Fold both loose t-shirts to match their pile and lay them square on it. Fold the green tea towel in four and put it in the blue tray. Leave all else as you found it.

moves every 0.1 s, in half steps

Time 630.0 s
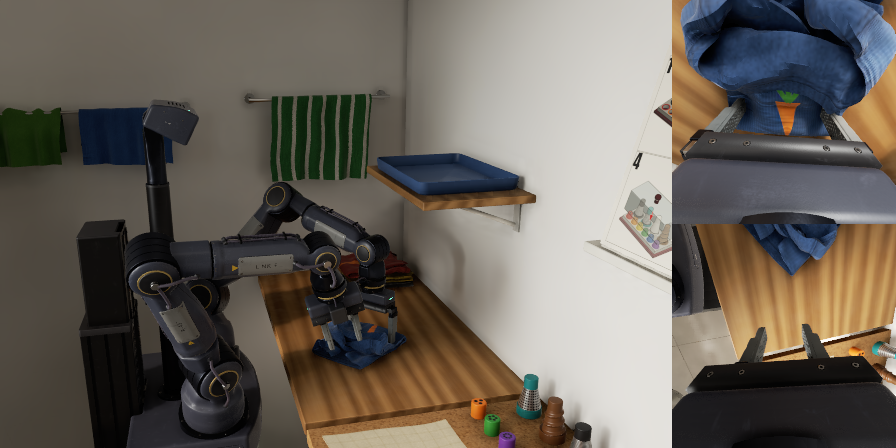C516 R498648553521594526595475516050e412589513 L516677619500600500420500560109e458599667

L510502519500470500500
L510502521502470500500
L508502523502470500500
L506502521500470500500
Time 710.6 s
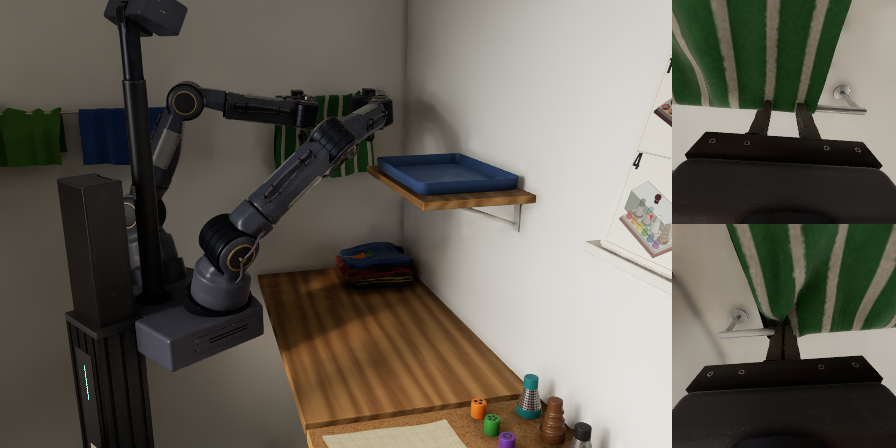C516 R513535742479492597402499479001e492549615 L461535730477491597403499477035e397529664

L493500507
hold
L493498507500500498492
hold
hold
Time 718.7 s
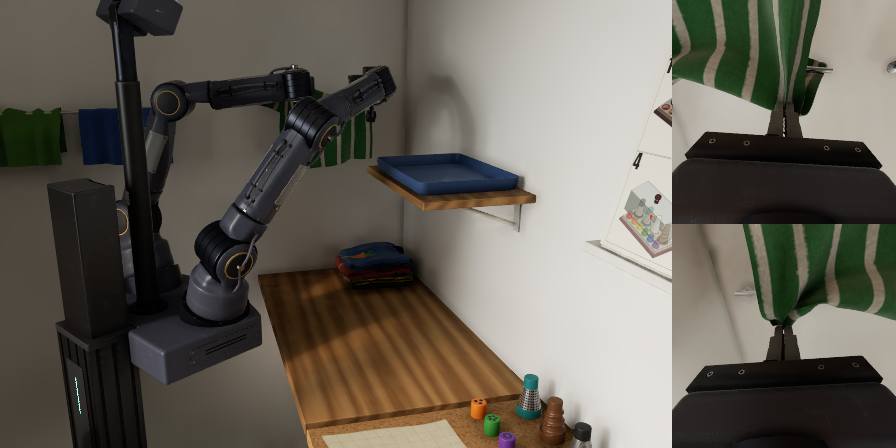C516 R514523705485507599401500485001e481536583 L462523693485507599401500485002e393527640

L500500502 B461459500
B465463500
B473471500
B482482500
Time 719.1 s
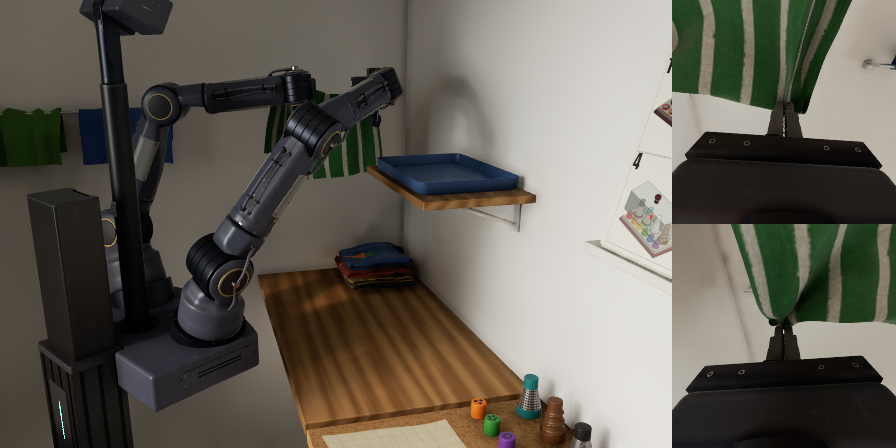C516 R515523682485507599401500485001e482536562 L464523671485507599401500485002e395528619

B491492500
B490498500
B478498500
B462497500
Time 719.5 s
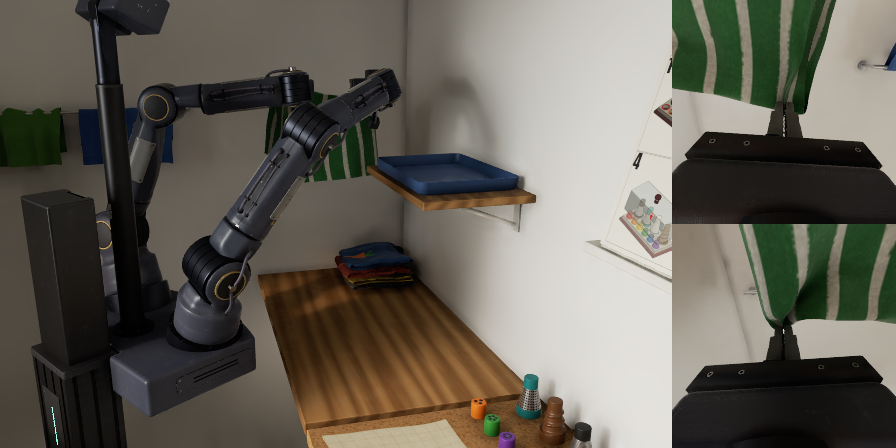C516 R514524681485508599401499485001e480536556 L463524669484508598401499484002e392528613

L490492479 B452495499
B446495499
B450495500
B460496500
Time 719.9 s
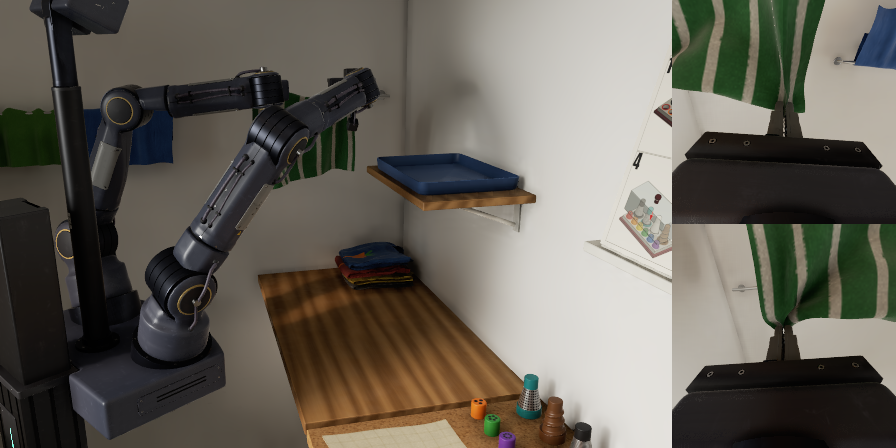C516 R499522659485507599401500485001e466536538 L447523648485507599401500485002e379528596

B475497500
hold
hold
hold
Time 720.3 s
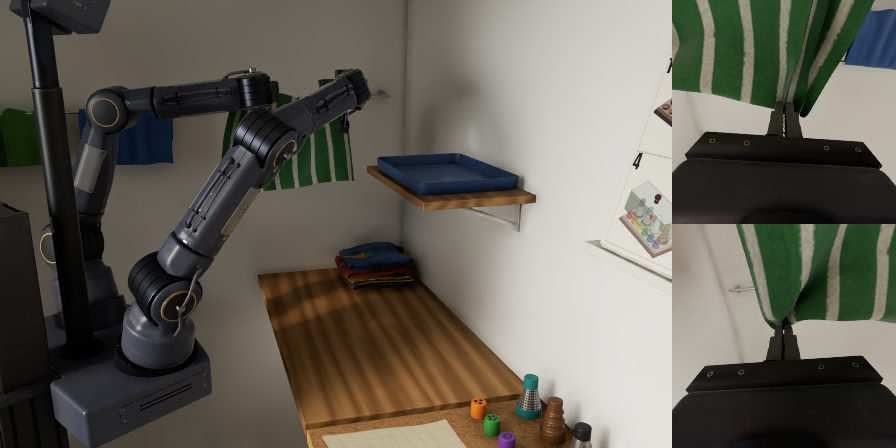C516 R495523655485507599401500485001e462537534 L444523644485507599401500485002e375528591

hold
hold
hold
hold
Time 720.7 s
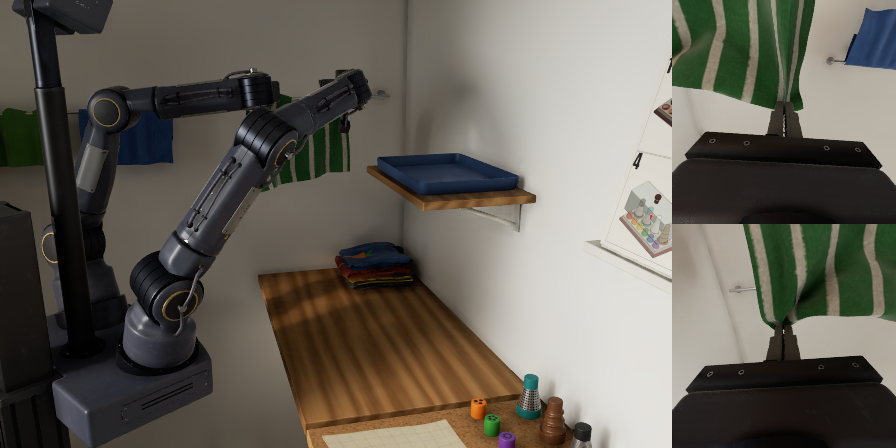C516 R495523655485507599401500485001e462536533 L444523644485507599401500485002e375528591

hold
R496498500
hold
hold
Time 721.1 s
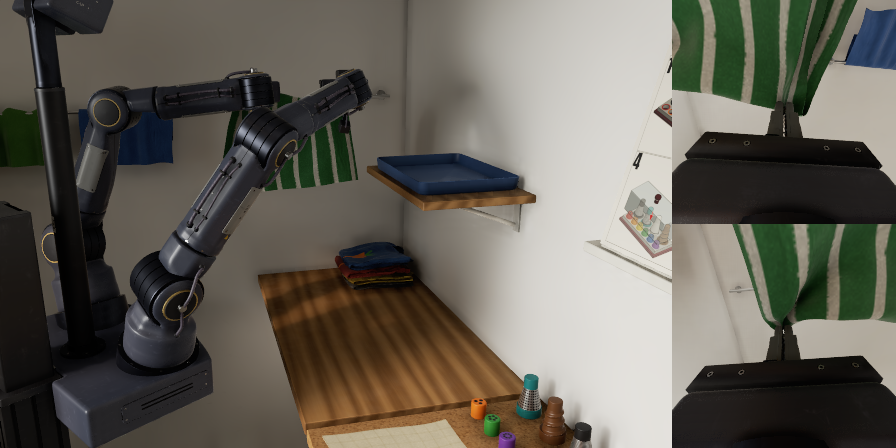C516 R495523655485507599401500485001e462536533 L444523644485507599401500485002e375528591

hold
hold
hold
hold
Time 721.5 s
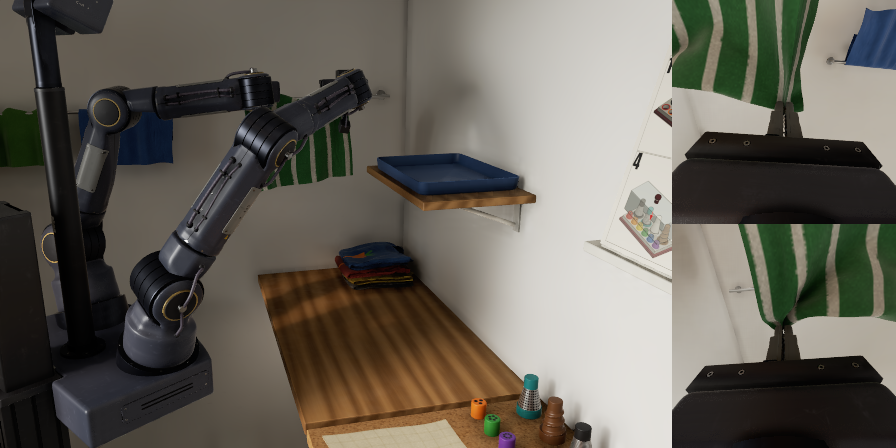C516 R495523655485507599401500485001e462536533 L444523644485507599401500485002e375528591

hold
hold
hold
hold
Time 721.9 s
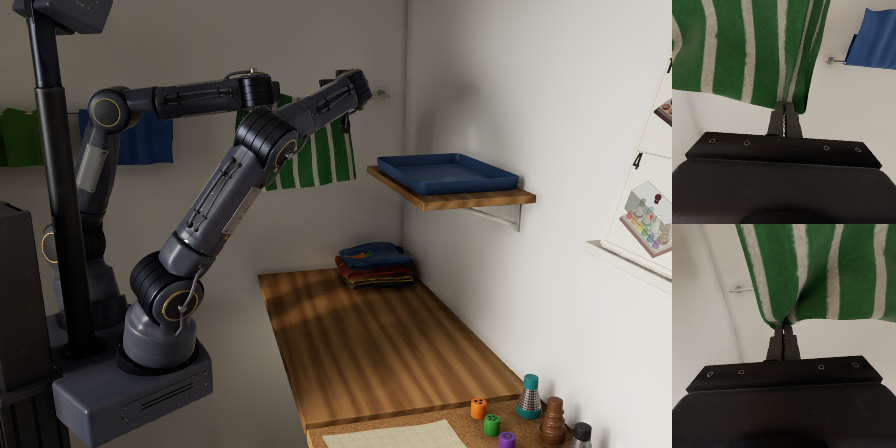C516 R495523655485507599401500485001e462536533 L444523644485507599401500485002e375528591

hold
hold
hold
hold
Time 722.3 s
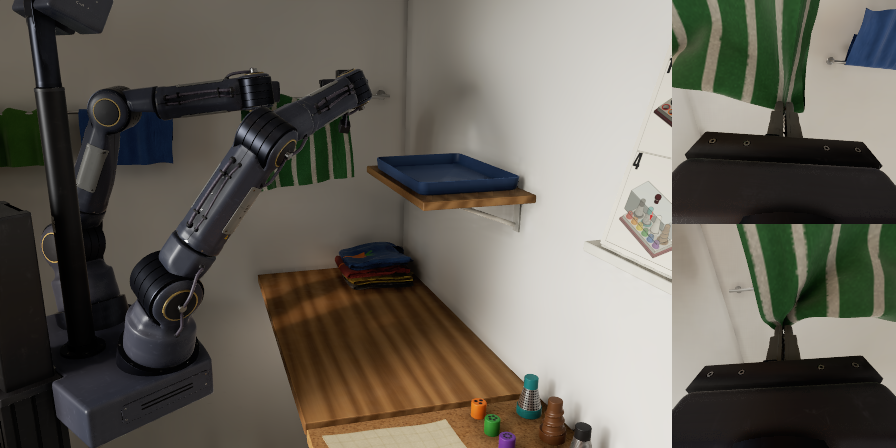C516 R495523655485507599401500485001e462536533 L444523644485507599401500485002e375528591

hold
hold
hold
hold
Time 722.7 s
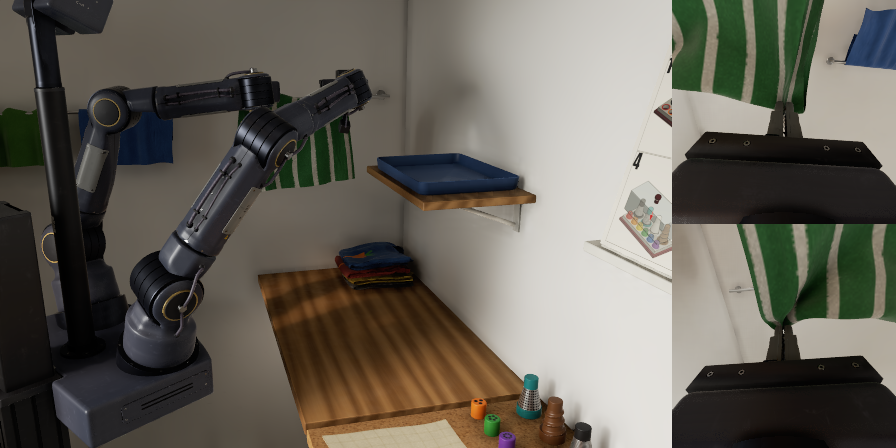C516 R495523655485507599401500485001e462536533 L444523644485507599401500485002e375528591

hold
hold
hold
hold
